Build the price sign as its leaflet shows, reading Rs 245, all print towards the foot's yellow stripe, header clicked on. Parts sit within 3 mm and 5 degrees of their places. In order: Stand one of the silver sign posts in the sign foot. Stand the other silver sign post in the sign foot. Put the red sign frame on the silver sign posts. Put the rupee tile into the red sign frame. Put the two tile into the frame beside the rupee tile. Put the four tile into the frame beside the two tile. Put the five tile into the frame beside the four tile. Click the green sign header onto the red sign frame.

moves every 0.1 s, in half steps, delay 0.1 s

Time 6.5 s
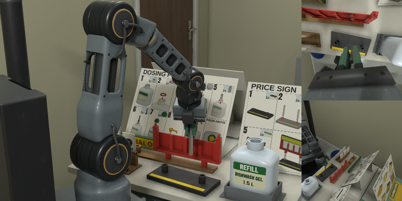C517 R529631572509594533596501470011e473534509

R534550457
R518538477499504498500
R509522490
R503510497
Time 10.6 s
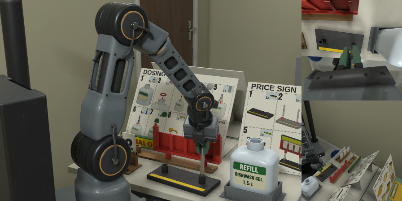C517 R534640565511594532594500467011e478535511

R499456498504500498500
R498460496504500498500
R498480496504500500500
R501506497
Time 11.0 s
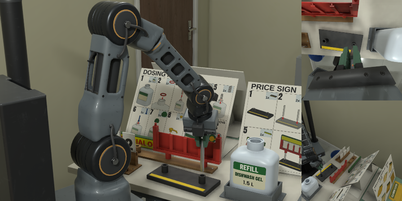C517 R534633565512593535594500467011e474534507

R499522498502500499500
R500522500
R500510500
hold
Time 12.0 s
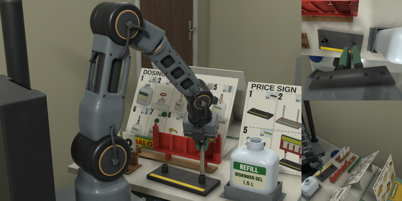C517 R534636565512593536594500466011e476534509

R500510500
R500510500
R500510500
R500510500
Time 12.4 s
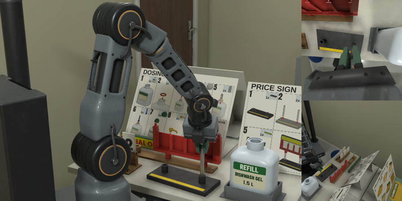C517 R534639565512593536594500466011e477535510

R500512500
R500512500
R500510500
R500510500
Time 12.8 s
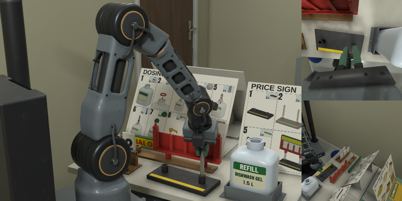C517 R534642565512593536594500466011e479535511

R500510500
R500510500
R500508500
hold
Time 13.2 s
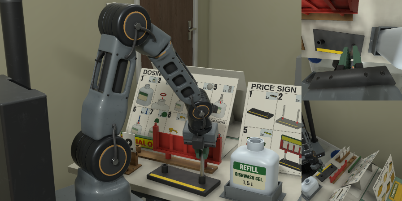C517 R534644565512593536594500466011e480536512

R500504500
hold
hold
R500502500500500500525
hold
R500500500
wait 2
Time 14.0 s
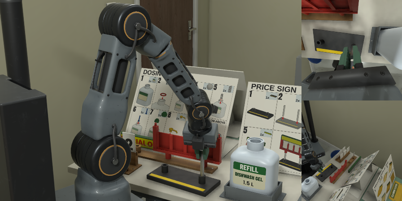C517 R534644565512593536594500466014e480536512

hold
hold
hold
R500474500
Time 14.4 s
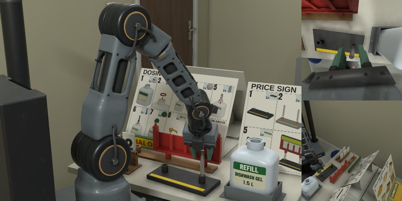C517 R534644565512593536594500466036e480536512

R497450503
R480438520500496500500
R464440542498490501500
R446452561498482501500
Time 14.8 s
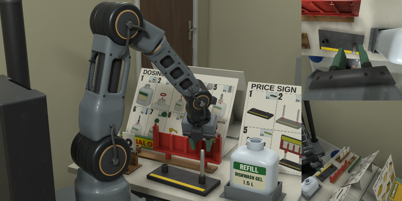C517 R531633568512592536595500468036e472534507

R433468573498476501500
R430480579496474502500
R428488579496472502500
R428494579498472501500
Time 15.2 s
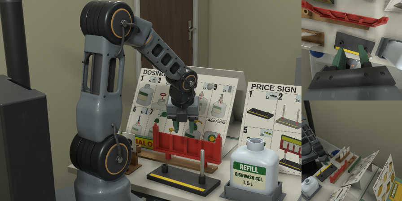C517 R517627583505594535599500485036e471534510

R426498580498472501500
R428502579500472500500
R428506579501472502500
R428508579501472502500
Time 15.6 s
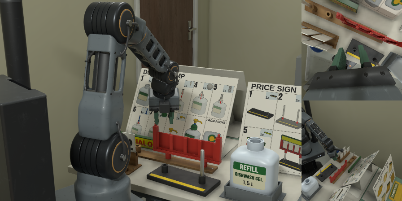C517 R501626600499594534600499506036e472536519

R426510580501472502500
R426512580501472502500
R428514579501472502500
R428516579503472501500
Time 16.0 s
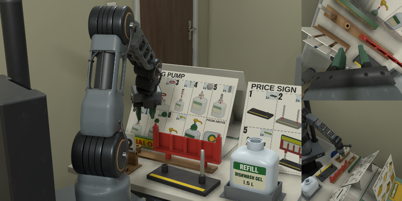C517 R488628615492594533597500524036e471538528

R430518579503472501500
R432522575503476503500
R439528570503482503500
R456530550503490501500
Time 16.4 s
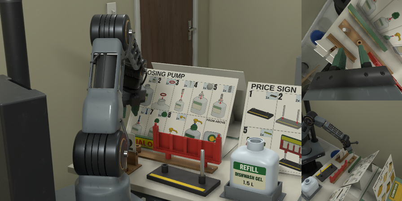C517 R472632632485594531591500542036e469545542

R475526528
R490516513
R498508505
hold
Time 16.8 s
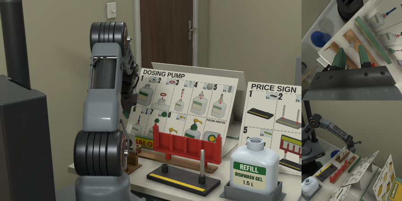C517 R466637640483593531589500546036e468550549

hold
hold
R498518505
R494534511
R492546517
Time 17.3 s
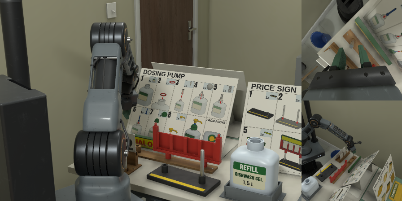C517 R465639641483593532589500546036e467552551

R492544517
R494536511
R495524509500500500464
R497512503
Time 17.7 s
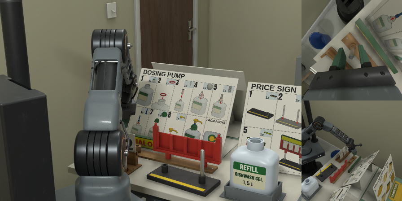C517 R464648644483593532589500546036e467557556

R498506501
hold
hold
hold
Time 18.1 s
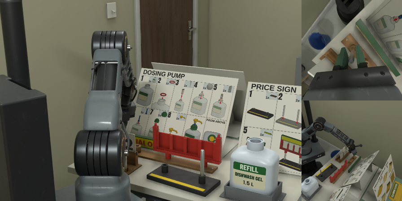C517 R464649644483593532589500546015e467557556

hold
hold
hold
R500482500
R500462500
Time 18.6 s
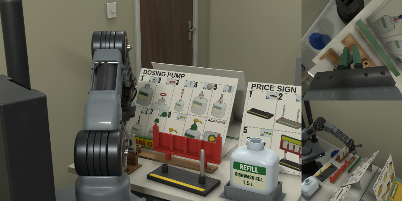C517 R464649644483593532589500546011e467557556

R503446497
R507442491
R522440471500506500500
R537442449498512501500
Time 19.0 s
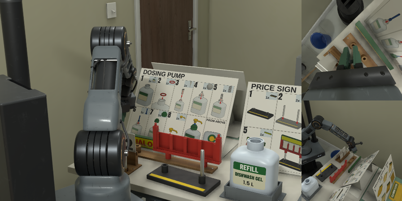C517 R465637643483593532589500546011e467551549

R549452433498516501500
R555468426498518501500
R557482421499518498500
R557488421499518498500
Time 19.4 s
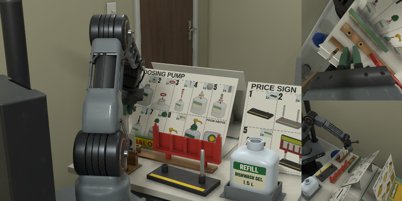C517 R475628628487593533594501534011e470541535

R558494418497518499500
R558500418498518501500
R558506418500518500500
R559510420499520498500
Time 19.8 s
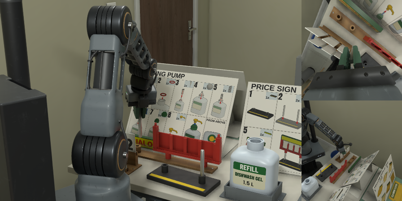C517 R486627613491593534597501523011e470537525

R559516420499520498500
R557524421500518500500
R551534428500514500500
R545540439500512500500
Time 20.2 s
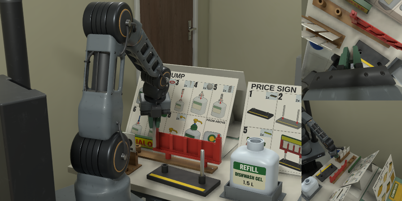C517 R498630595496593536600501509011e470534514

R529540461499508498500
R514534481
R504520494
R501510497
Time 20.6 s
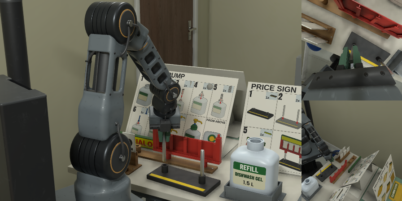C517 R505638586499593536600500503011e472535514

hold
hold
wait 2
R501500502
R501504502
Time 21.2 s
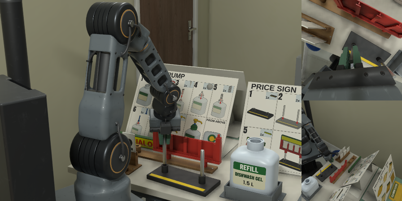C517 R505639586499593536600500503011e473535515

R501508502
R500510500
R500510500
R500510500
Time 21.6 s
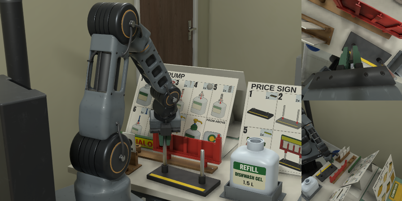C517 R505641586499593536600500503011e473535516

R500510500
R500510500
R500510500
R500510500
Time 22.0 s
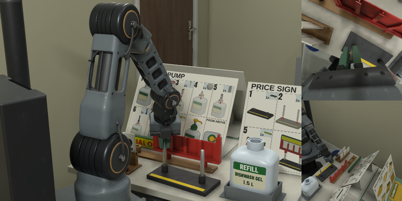C517 R505643586499593536600500503011e474536518

R500510500
R500510500
R500510500
R500510500
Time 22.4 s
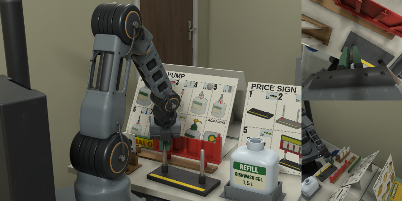C517 R505646586499593536600500503011e476536519

R500508500
R500506500
R500504500501500502500
hold
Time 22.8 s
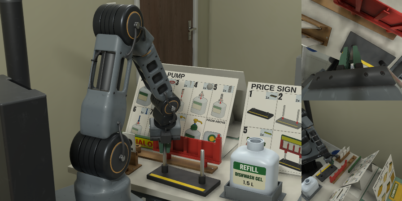C517 R505647586499593536600500503011e476537520

hold
R500504500
R500502500500500500525
hold
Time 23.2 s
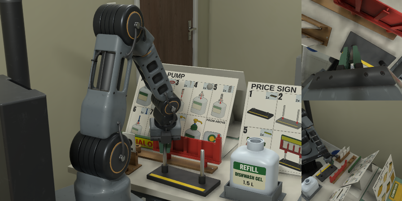C517 R505647586498593536600501503011e476537520

R500500500
hold
hold
hold
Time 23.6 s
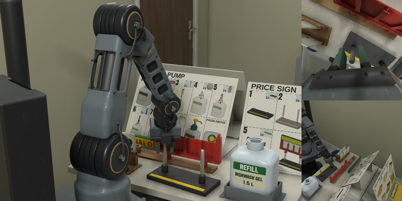C517 R505647586498593536600501503036e476537520

hold
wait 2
R500476500
R501450502500498500500
R507444506497490497500
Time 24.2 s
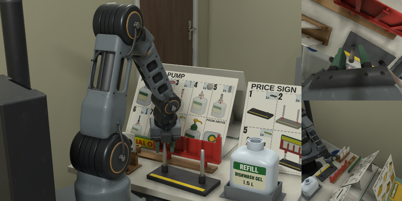C517 R505644586498593536600501504036e474535517

R515452513492480492496
R519466518489474490500
R520474520489470490500
R520482522489468490500
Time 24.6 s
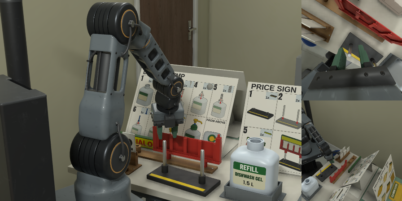C517 R508634589498595530598496519036e474535517

R523488523487468490500
R524492525488470492500
R525494526488470492500
R525498526488468492500
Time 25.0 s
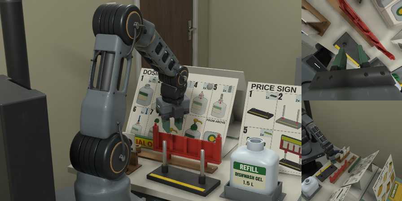C517 R513632594498598521590492542032e477538523

R524500525489468494500
R524504525489468494500
R524508525489468494500
R524514525488468497500
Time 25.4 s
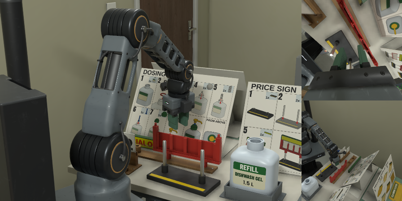C517 R518632599499599513579493561032e480540529

R522518521488468497500
R520524520488468497500
R516528517488470498500
R512534512493478499500
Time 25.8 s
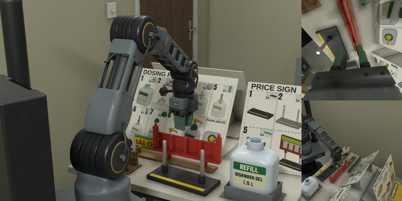C517 R523636604499600502559499581032e486547539

R507536506497488499500
R503524501
R502508499500500500500
R500502500
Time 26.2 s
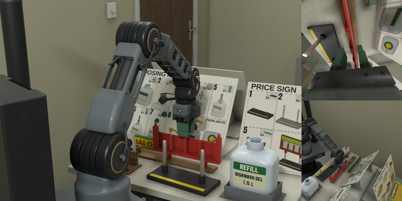C517 R524642606500600500552500585032e487550542

hold
R500500500
hold
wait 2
R500524500
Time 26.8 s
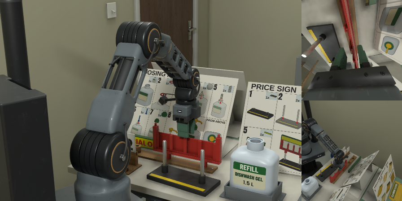C517 R524643605500600500553501585032e488550542

R501544497
R501546497
R502534499500500500468
R500520500
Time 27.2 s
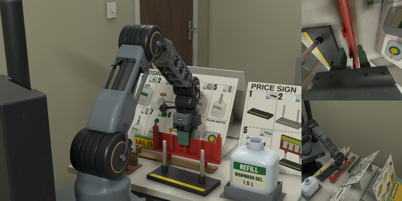C517 R524650605500600499553501585032e489552544

R500508500
hold
hold
hold
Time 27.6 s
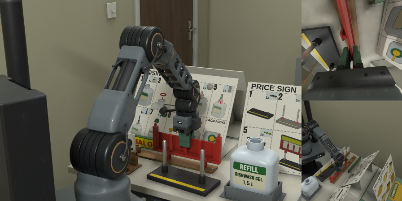C517 R524652605500600499553501585012e490553545

hold
hold
R500482500
R500464500
R498446496
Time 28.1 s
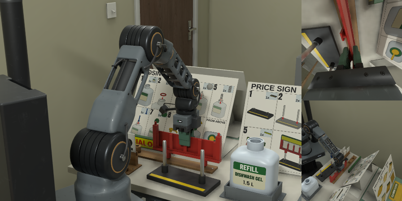C517 R524650605500600499553501585012e489553545

R499434492
R497424477500504500500
R495420459500506500500
R491424443498506501500
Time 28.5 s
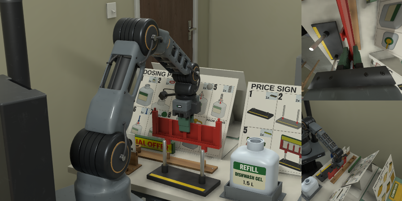C517 R524635602500600500554500584012e486547538

R488434433498506501500
R489444424500506500500
R488454418500506500500
R487472420
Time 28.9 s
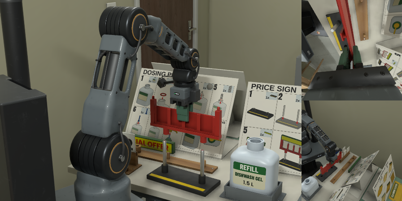C517 R522622587500600500558500582012e479538524

R489488429498504501500
R492506451
R496516476
R499514494
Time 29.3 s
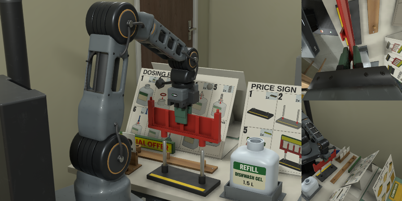C517 R519620574499600500560501580012e473534513

R501506497
hold
R500500500
hold
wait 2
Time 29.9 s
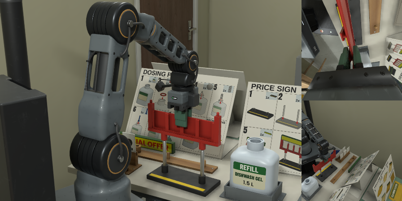C517 R519622573499600499560501580012e473534513

hold
R502500499
R502504499
R502506499
R500508500
R500510500
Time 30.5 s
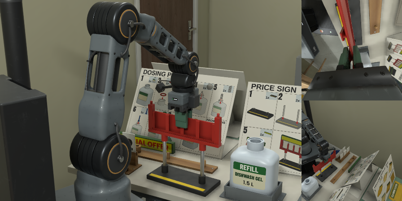C517 R520623573500600499560501580012e474535513

R500510500
R500510500
R500510500
R500510500
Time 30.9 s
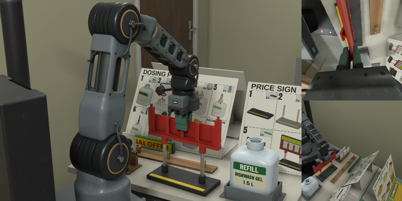C517 R520625573499600499560501580012e474535514

R500510500
R500508500
R500508500
R500510500
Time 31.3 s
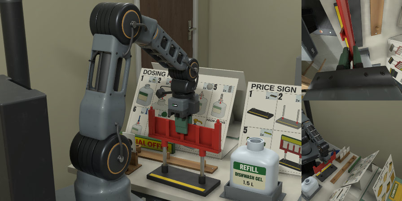C517 R520628574499600499560501580012e475535515

R500508500
hold
hold
R500502500500500500520
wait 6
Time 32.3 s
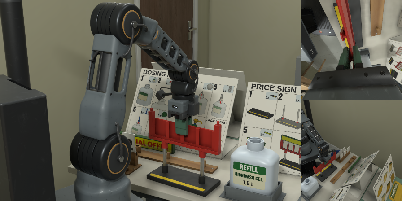C517 R520629574500600500560501580012e475535515

hold
R500500500
hold
hold
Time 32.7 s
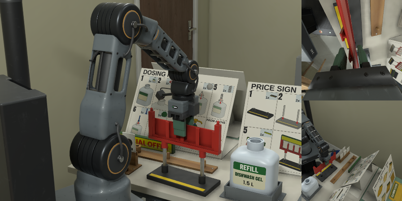C517 R520629574500600499560501580032e475535515

hold
R500478500
R498456501
R485444505501500502500
R468442512502500504490
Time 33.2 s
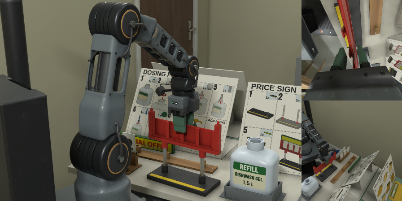C517 R519622574500600500560501580032e473534512

R446442521502498506500
R429446527503496507500
R418454531507496510500
R412462534507498512500
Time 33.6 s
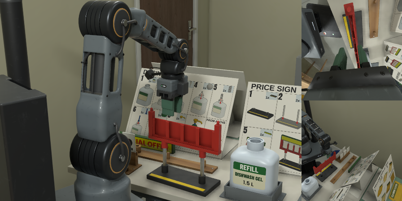C517 R509612578496600501558501581029e469533508

R409478535507498512500
R407494536507496512500
R411518536507496510500
R418540533507496510500
